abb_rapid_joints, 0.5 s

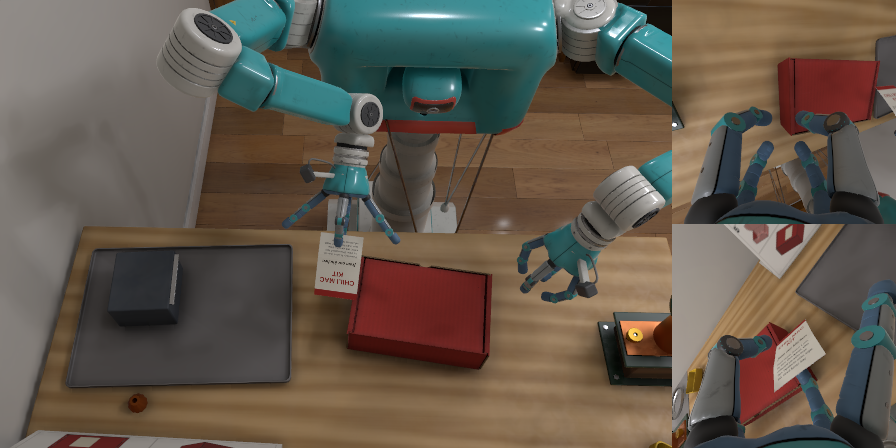R joints 118 48 -111 143 -132 85 136, 423 -163 986, 78 -10 -61, -61 8 -79, 40, tips 0 -26 123, 96 0 109, 0 27 124, -95 0 110. L joints 86 61 -68 101 -79 71 6, 503 158 1003, 16 -35 -92, 57 -73 38, 39, tips 0 26 123, 26 0 123, 0 -26 123, -27 0 123. Torso joints 400. Base. Camera 944 -151 1899, -51 -2 -86, -3 100 0
T_ROB_R: MoveAbsJ [118.4,47.6,-110.9,142.8,-132.3,85.0,135.9], vmax, fine, tool0;
T_ROB_R: g_MoveTo 40.0;
T_ROB_R: Set_thumb [0.0,-26.3,122.8];
T_ROB_R: Set_index [96.1,0.0,108.7];
T_ROB_R: Set_middle [0.0,27.0,123.8];
T_ROB_R: Set_ring [-94.9,0.0,109.8];
T_ROB_L: MoveAbsJ [86.4,60.7,-68.1,101.1,-78.8,71.0,5.9], vmax, fine, tool0;
T_ROB_L: g_MoveTo 39.2;
T_ROB_L: Set_thumb [0.0,26.2,123.4];
T_ROB_L: Set_index [26.4,0.0,123.0];
T_ROB_L: Set_middle [0.0,-26.4,123.3];
T_ROB_L: Set_ring [-26.7,0.0,123.1];
Set_torso [399.9];
Set_base [0.0,0.0,0.0];

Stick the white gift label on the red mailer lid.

T_ROB_R: MoveAbsJ [120.4,48.0,-109.0,141.6,-128.7,84.1,134.0], vmax, fine, tool0;
T_ROB_R: g_MoveTo 30.9;
T_ROB_R: Set_thumb [0.0,-22.8,121.3];
T_ROB_R: Set_index [95.0,0.0,109.8];
T_ROB_R: Set_middle [0.0,18.8,120.9];
T_ROB_R: Set_ring [-94.9,0.0,109.3];
T_ROB_L: MoveAbsJ [87.4,54.9,-69.8,91.8,-78.0,74.7,1.7], vmax, fine, tool0;
T_ROB_L: g_MoveTo 25.8;
T_ROB_L: Set_thumb [0.0,18.0,123.5];
T_ROB_L: Set_index [18.5,0.0,123.0];
T_ROB_L: Set_middle [0.0,-19.2,123.4];
T_ROB_L: Set_ring [-18.5,0.0,123.1];
Set_torso [402.6];
Set_base [0.2,0.0,0.0];
